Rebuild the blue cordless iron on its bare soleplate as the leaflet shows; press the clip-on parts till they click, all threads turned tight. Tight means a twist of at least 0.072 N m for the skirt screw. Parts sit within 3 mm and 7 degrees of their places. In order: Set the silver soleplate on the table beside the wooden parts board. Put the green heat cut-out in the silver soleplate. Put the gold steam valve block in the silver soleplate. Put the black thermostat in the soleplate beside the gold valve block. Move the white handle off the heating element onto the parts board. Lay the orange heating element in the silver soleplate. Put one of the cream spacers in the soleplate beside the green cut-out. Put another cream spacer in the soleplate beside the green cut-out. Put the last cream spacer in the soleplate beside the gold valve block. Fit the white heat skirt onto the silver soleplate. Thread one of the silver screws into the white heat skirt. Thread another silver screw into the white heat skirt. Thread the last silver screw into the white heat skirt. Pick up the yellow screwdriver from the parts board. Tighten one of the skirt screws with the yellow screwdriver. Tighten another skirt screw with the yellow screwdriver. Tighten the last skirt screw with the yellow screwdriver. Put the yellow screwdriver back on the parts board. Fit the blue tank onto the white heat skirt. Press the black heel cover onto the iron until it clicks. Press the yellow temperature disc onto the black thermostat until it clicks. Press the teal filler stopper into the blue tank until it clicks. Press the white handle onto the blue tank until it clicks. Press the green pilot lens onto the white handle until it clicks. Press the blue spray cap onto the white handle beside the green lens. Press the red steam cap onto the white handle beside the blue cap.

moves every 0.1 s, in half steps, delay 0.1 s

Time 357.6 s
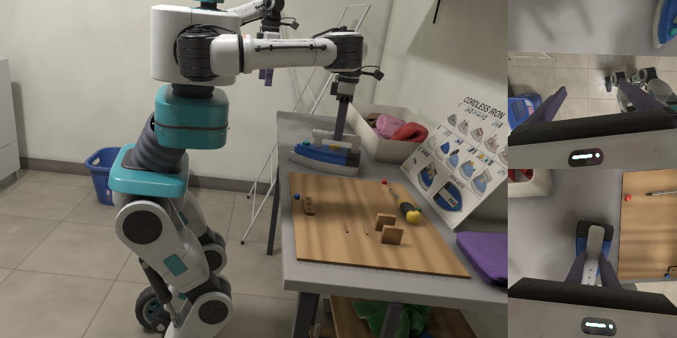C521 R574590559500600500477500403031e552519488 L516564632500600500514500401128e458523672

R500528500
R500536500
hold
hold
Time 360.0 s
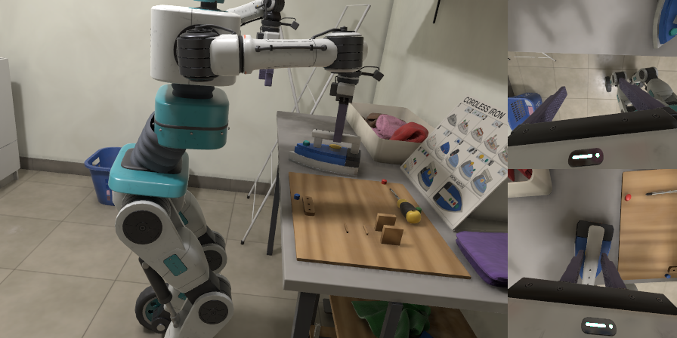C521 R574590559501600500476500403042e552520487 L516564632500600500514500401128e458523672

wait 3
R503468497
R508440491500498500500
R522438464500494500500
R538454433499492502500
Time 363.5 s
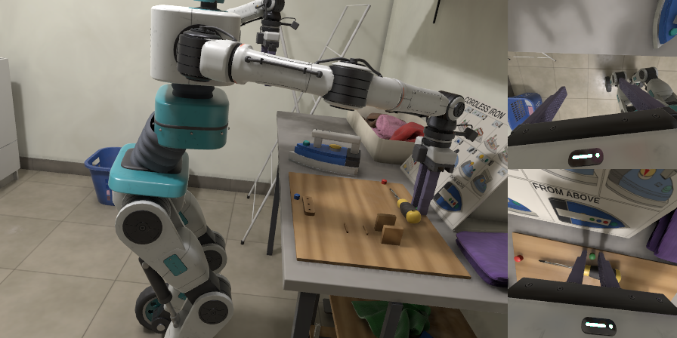C521 R617611488500600500503500400027e550533454 L516564632500600500514500401128e458523672

hold
hold
R500500500500500500473
hold
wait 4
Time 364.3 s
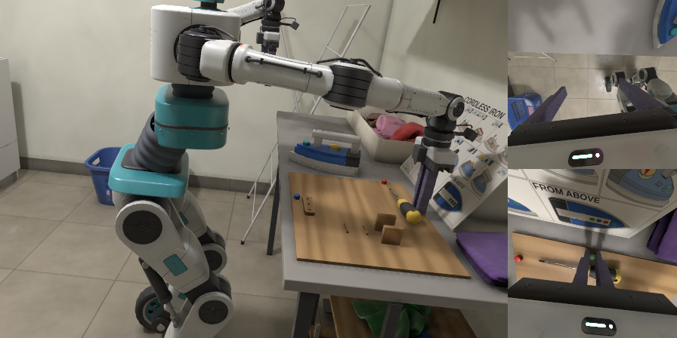C521 R616611488500600500503500400014e550533454 L516564632500600500514500401128e458523672

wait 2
R500470500
R500436500
R500410500
R499400502502502501500
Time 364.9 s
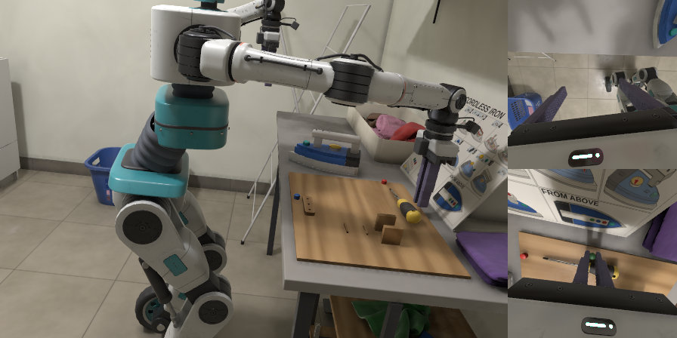C521 R617604488500600500503500400013e550529453 L516564632500600500514500401128e458523672

R495396506
R486402517
R469426545499504502500
R454456570499508502500
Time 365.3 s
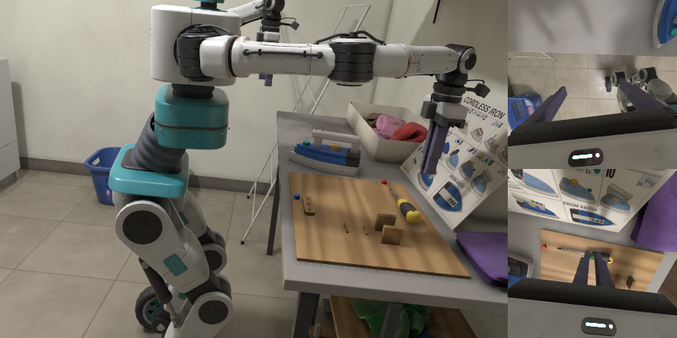C521 R616585489500600501502501400013e550519453 L516564632500600500514500401128e458523672

R445482584500508500500
R441496586500510500500
R440500588502510501500e504488521
R440500590502508501500
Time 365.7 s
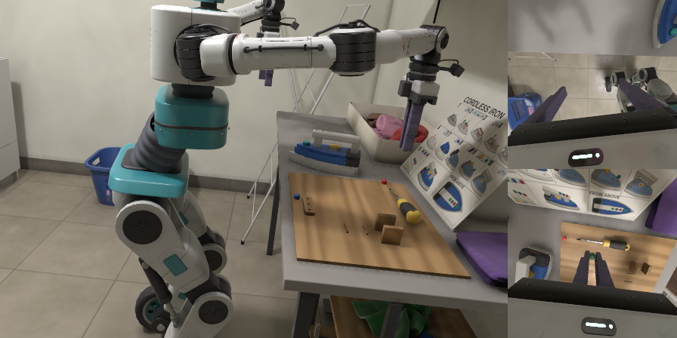C521 R604576507501600499496499400013e550516455 L516564632500600500514500401128e458523672

R441500589502508501500
R440500588502510501500
R440500588502510501500
R439500589500510500500
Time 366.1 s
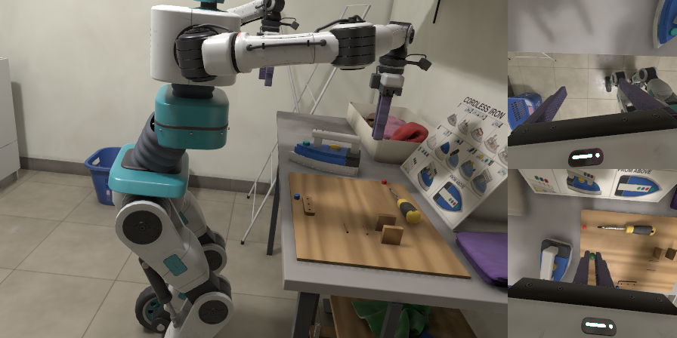C521 R592576524500600500490500401013e551514463 L516564632500600500514500401128e459523672

R440500590500510500500
R441500589502508501500
R443500587502508501500
R444502583500508500500
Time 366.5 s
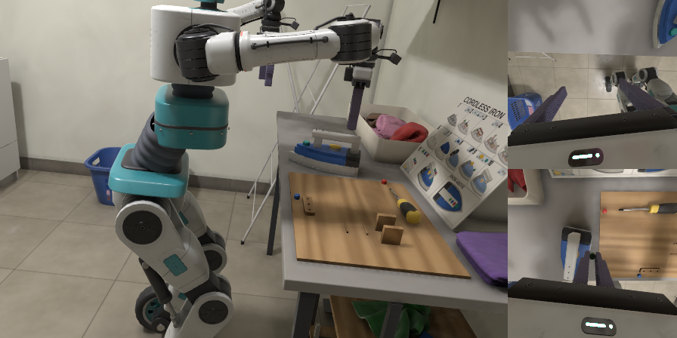C521 R577576546500600500482500402013e552513476 L516564632500600500514500401128e459523672

R456510565500508500500
R471516543
R487514520
hold
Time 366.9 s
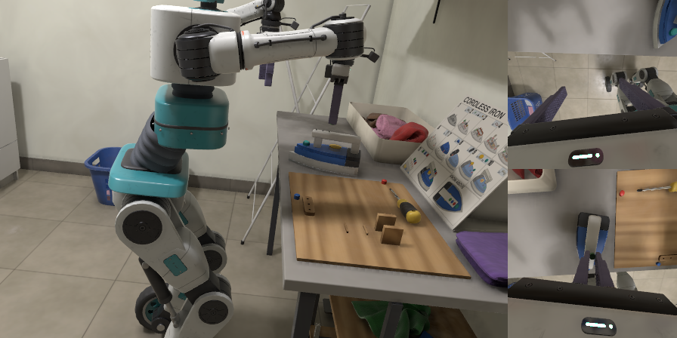C521 R568578560500600499476499403013e551513488 L516564632500600500514500401128e459523672

R500500500
hold
R500502500
R500514500
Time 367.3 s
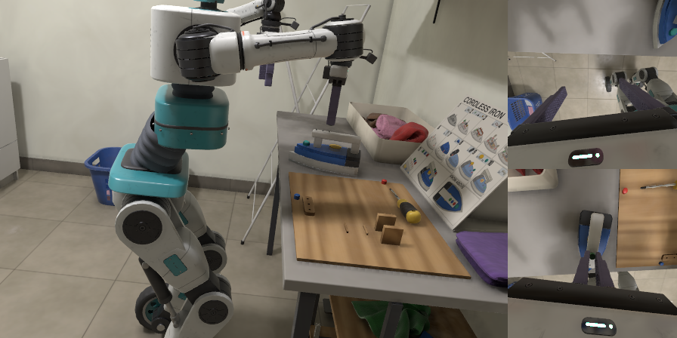C521 R567579561500600500476500403013e551514488 L516564632500600500514500401128e459523672

R500526500
R502528501
R502522501
R500512500
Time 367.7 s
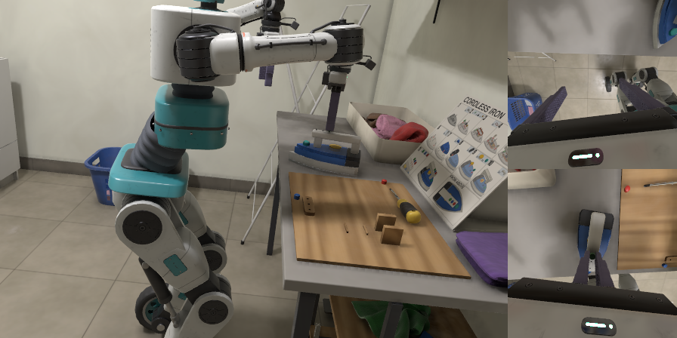C521 R567584561500600500476500403013e551516488 L516564632500600500514500401128e458523672

hold
hold
R500510500
R500516500
R500522500
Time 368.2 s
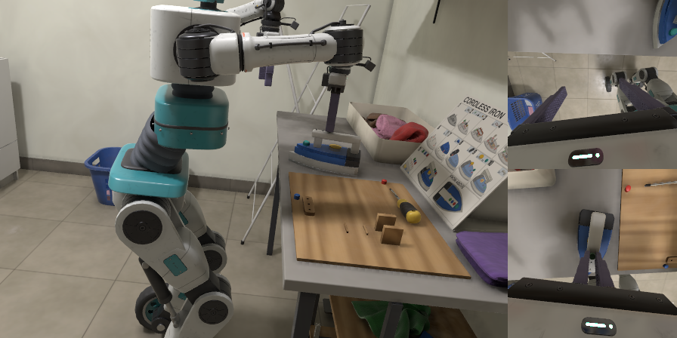C521 R567584561500600500476500403013e551516488 L516564632500600500514500401128e458523672

R500528500
hold
R500524500
R500516500
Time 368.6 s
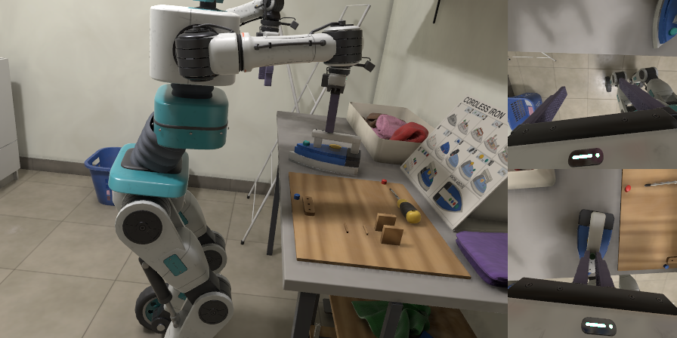C521 R567585561501600500476500403013e551517488 L516564632500600500514500401128e458523672

R500506500
R500500500
R500496500
R500494500
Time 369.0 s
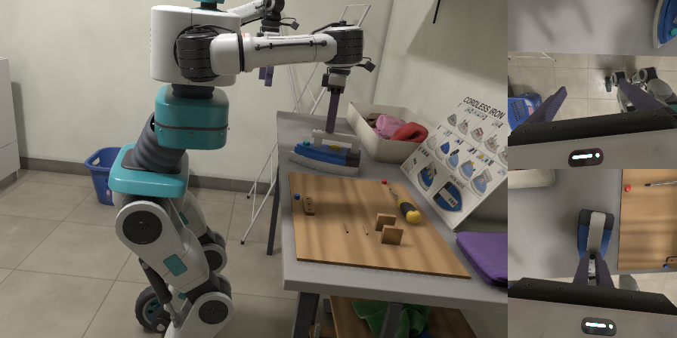C521 R567585561500600500476500403013e551517488 L516564632500600500514500401128e458523672

R500492500
hold
hold
hold
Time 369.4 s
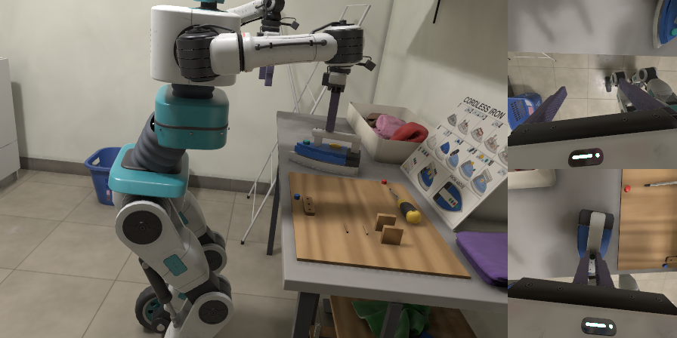C521 R567584561500600500477500403013e551516488 L516564632500600500514500401128e459523672

R500504500
R500508500
hold
hold
hold
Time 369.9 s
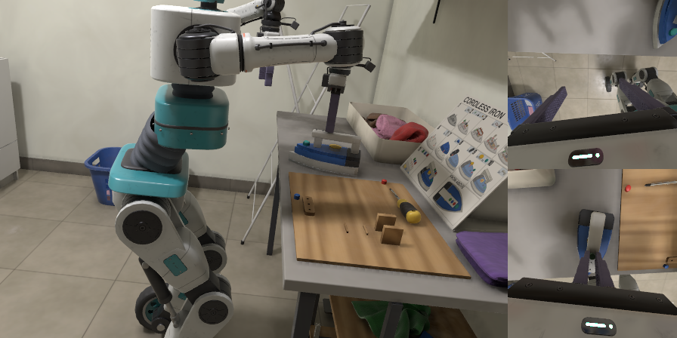C521 R567585561500600500477500403013e552517488 L516564632500600500514500401128e459523672

hold
R500502500
R500504500
hold
hold
R500504500500500500511
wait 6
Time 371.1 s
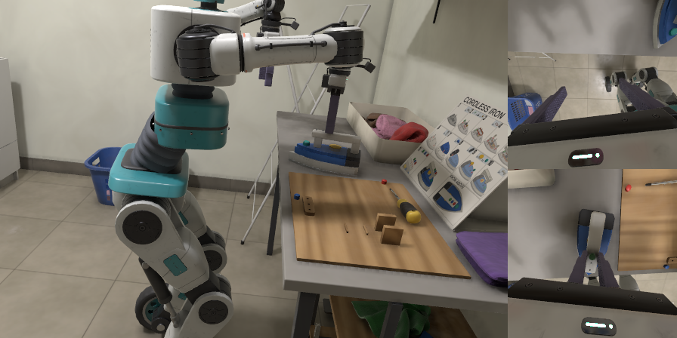C521 R567585561500600500476500403024e552517488 L516564632500600500514500401128e458523672

hold
R496472492
R492448478500500500503e498466478
R479454450e500466446
R467474422
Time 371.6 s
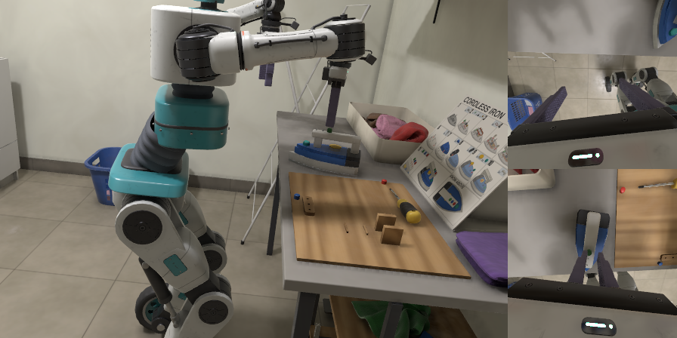C521 R567579559500600500476500403024e551513485 L516564632500600500514500401128e459523672

R464488407
R461496405
R460500403
R460502403
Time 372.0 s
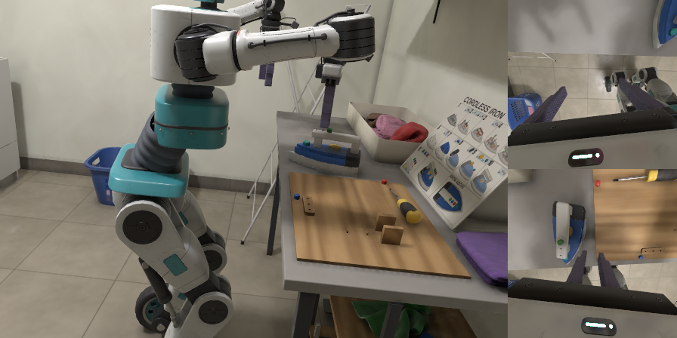C521 R559576540501600500477501403027e551510465 L516564632500600500514500401128e458523672

R460502403
R461500405
R460500403e459506408
R461502402e449504407
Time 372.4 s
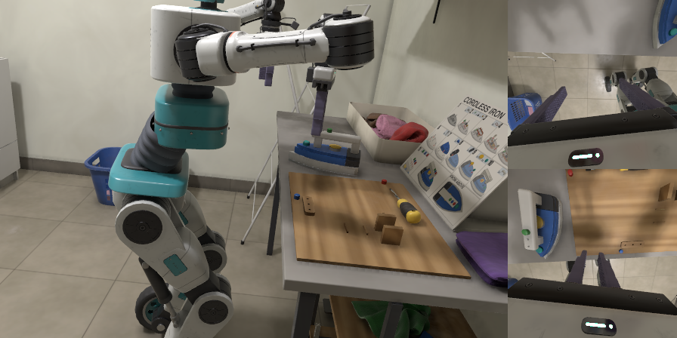C521 R549576517501600501477501403027e545512444 L516564632500600500514500401128e458523672

R461506402
R462514407
R469542427
R479572447
